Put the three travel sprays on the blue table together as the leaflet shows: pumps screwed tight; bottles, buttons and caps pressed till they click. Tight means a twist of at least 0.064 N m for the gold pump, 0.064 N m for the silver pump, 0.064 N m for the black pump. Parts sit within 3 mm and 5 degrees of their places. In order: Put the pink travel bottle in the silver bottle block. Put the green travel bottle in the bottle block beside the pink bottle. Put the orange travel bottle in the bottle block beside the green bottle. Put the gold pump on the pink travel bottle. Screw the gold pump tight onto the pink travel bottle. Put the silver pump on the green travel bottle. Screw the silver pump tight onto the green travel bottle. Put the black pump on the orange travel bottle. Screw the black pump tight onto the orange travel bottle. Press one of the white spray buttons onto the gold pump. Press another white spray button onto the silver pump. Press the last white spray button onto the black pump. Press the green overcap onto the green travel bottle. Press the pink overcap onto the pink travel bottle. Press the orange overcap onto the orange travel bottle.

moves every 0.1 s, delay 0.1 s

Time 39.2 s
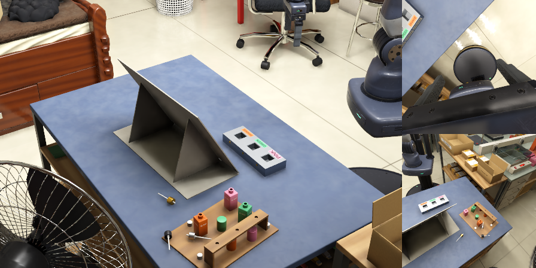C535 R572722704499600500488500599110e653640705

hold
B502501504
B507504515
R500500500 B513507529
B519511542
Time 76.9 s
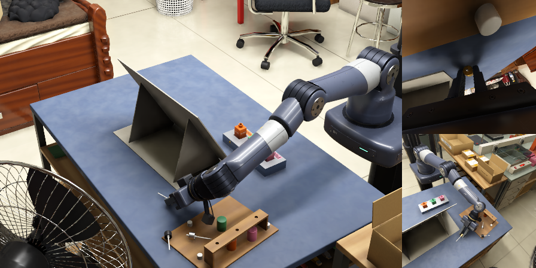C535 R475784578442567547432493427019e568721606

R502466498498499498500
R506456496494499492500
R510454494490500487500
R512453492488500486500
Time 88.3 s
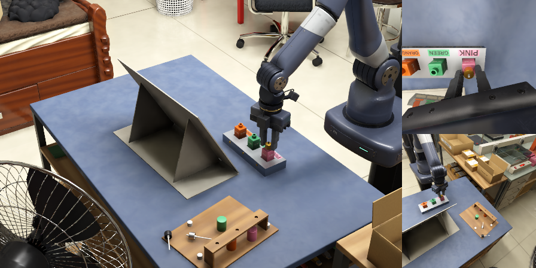C535 R547769619501600500582499442027e598650647

R500500500499449500500
R500499500499449500500
R500499501500449500500
R501499501500448500500
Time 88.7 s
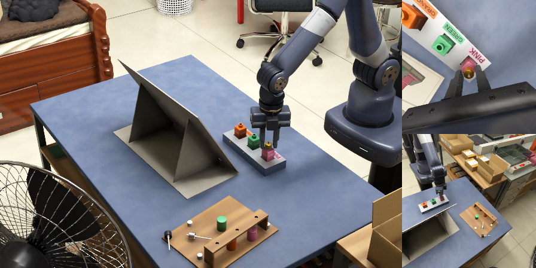C535 R547769619500600500599500516027e598650647

R500500500500448500500
R500500500499449500500
R500500501499449499500
R500499501500448500500
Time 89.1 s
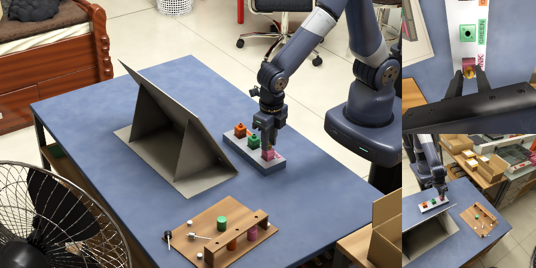C535 R547769619500600500559500581027e598650647

R500499500500449500500
R501500500500449500500
R501500501499449500500
R500499501499449500500
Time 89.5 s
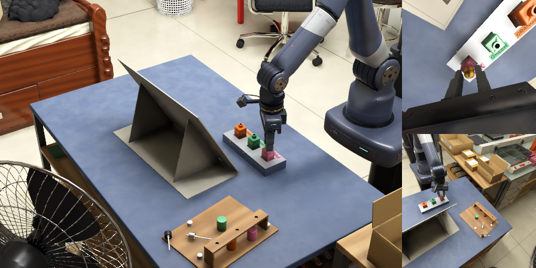C535 R547769619500600500485500599027e598650647

R500499501500449500500
R500500500500449500500
R500500500500449500500
R500500501500449500500
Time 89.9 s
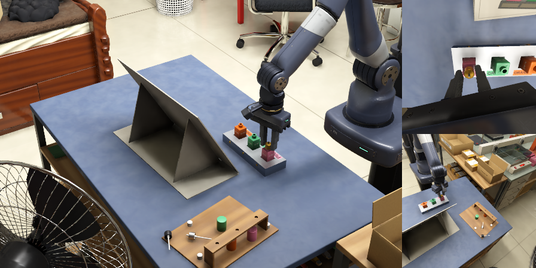C535 R547769619500600500420500560027e598650647

R501499501500448500500
R501499501500449500500
R500499500499449500500
R500500500499449499500
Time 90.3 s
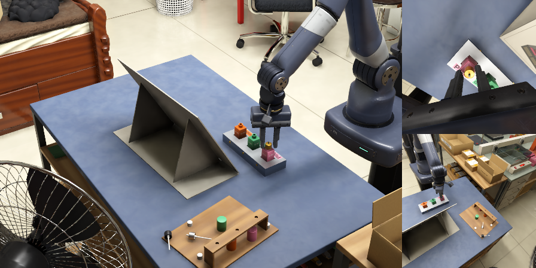C535 R547769619500600500401500485027e598650647

R500500501500449500500
R500500501500449500500
R500499500500448500500
R500499500499448500500
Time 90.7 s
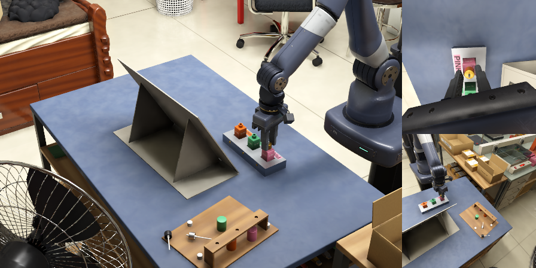C535 R547769619500600500440500420027e598650647

R501500501499449500500
R501500501499450500500
R500499501500453500500
R500499501500471500500
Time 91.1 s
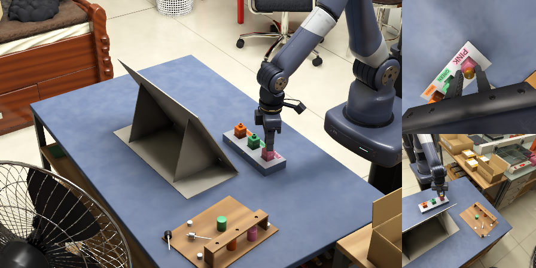C535 R547769619500600500512500401027e598650647

R500500500500489500500
hold
hold
hold
R501501501499500500473
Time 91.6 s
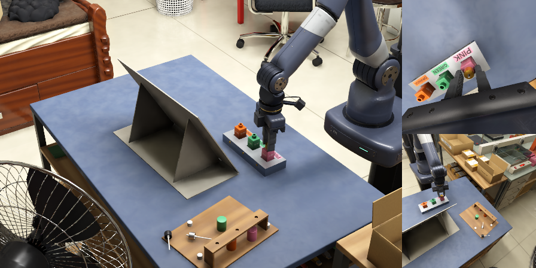C535 R547769619500600500530500405027e598650647

hold
hold
R500500500
R500500500500504500500
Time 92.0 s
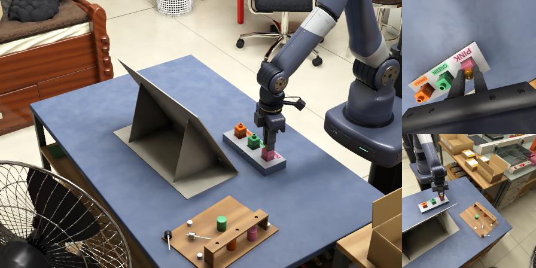C535 R547770619500600500530500405019e598650647

R500500500501522500500
R500500501501541500500
R500500501500549500500
R500500501501550500500
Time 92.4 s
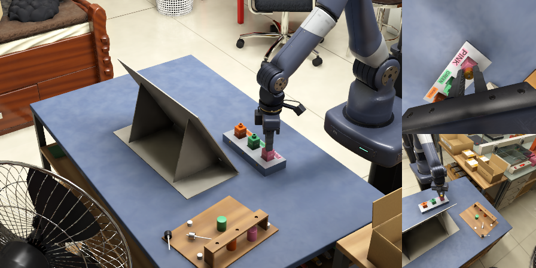C535 R547770619501600500488500401019e597650647

R500500501501551500500
R500500501501552500500
R500500501501551500500
R500500501501551500500
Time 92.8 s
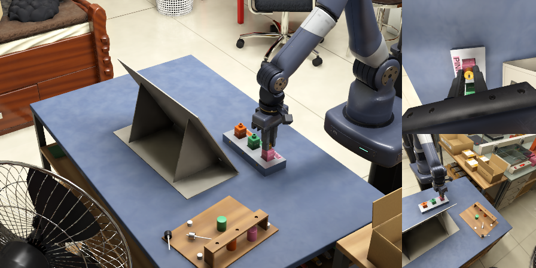C535 R547770618500600499422500438019e597650647

R500500502501551500500
R501500502501551500500
R501500502501551499500
R501500502501552499500
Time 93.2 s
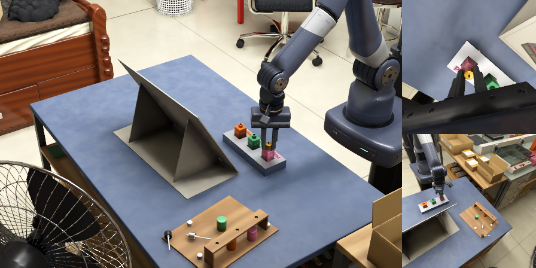C535 R547770618500600499401500510019e598650647

R501500502501552499500
R501500502501551499500
R501499501501551499500
R502499501501551500500
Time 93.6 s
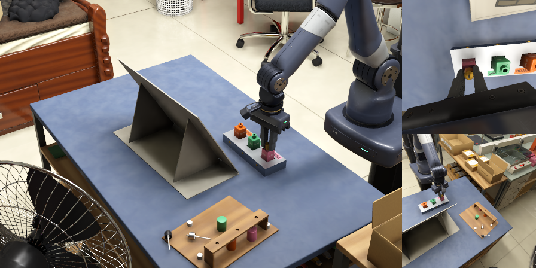C535 R547770619500600500437500577019e597650647

R502499501500552500500
R502499501500552500500
R502499501501551499500
R502499501500551499500
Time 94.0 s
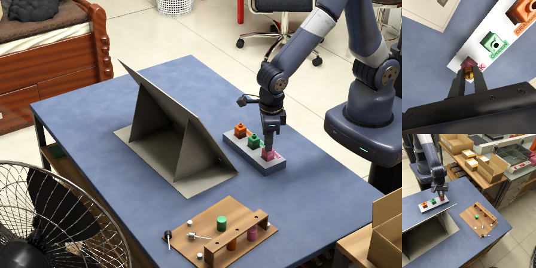C535 R547770619500600500510500599019e597650647

R502499501500551500500
R502499501501552500500
R502499500501551500500
R501499500500551500500
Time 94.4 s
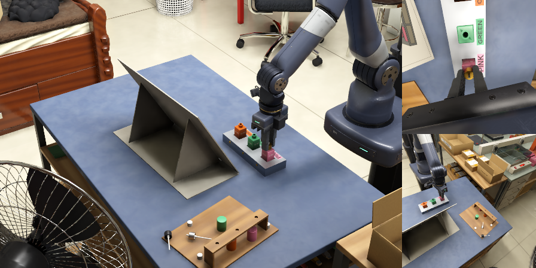C535 R547770619500600500577500564019e597650647

R501499500500551500500
R501499500500551500500
R501499500500551500500
R501499500500552500500
